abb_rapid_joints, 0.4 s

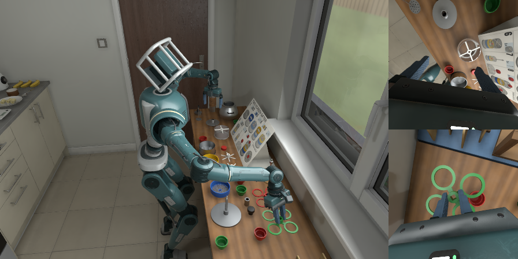R joints 80 70 -90 72 -110 72 -110, 501 -587 116, 15 -31 -94, -89 -46 1, 25. L joints 92 75 -80 126 -83 99 -78, 349 303 233, 0 1 -100, 77 -64 -1, 110. Torso joints 411. Base. Camera 80 -1322 1057, 7 85 -53, 99 -10 -3
T_ROB_R: MoveAbsJ [80.1,69.9,-90.4,72.0,-109.6,72.3,-110.4], vmax, fine, tool0;
T_ROB_R: g_MoveTo 24.8;
T_ROB_L: MoveAbsJ [91.8,74.5,-80.4,126.0,-83.1,99.2,-77.6], vmax, fine, tool0;
T_ROB_L: g_MoveTo 110.0;
Set_torso [411.4];
Set_base [0.0,0.0,0.0];

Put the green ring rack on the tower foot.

T_ROB_R: MoveAbsJ [82.9,73.4,-89.1,79.6,-110.7,78.7,-104.5], vmax, fine, tool0;
T_ROB_R: g_MoveTo 18.9;
T_ROB_L: MoveAbsJ [91.8,74.6,-80.4,126.0,-83.1,99.2,-77.6], vmax, fine, tool0;
Set_base [0.0,-0.1,0.0];
